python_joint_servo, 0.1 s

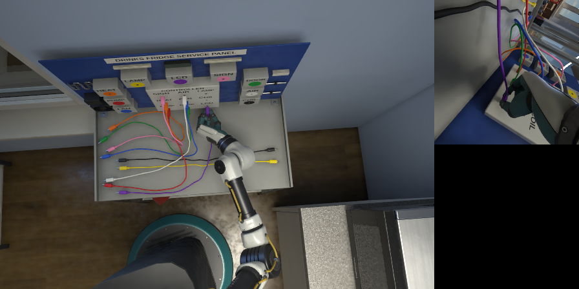R joints 2 32 95 70 -31 -125, 554 -361 85, 91 -27 -30, 24 96 -13, 0, tips 17 37 123, 16 58 125, 7 45 63, -10 43 56, -22 42 51. Torso joints 440. Base. Camera 237 -290 1270, 17 -6 -98, -32 -95 0
arm.servo_j([0.032, 0.557, 1.659, 1.221, -0.549, -2.186])
arm.gripper.move(0.000)
arm.move_thumb(0.017, 0.037, 0.123)
arm.move_index(0.016, 0.058, 0.125)
arm.move_middle(0.007, 0.045, 0.063)
arm.move_ring(-0.010, 0.043, 0.056)
arm.move_little(-0.022, 0.042, 0.051)
torso.move(0.440)
base.move(0.000, 0.000, 0.000)

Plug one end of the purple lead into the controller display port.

arm.servo_j([0.058, 0.552, 1.636, 1.225, -0.550, -2.201])
arm.move_thumb(0.020, 0.072, 0.103)
arm.move_index(0.024, 0.021, 0.103)
arm.move_ring(-0.011, 0.043, 0.056)
arm.move_little(-0.021, 0.041, 0.051)
base.move(0.000, 0.000, 0.001)
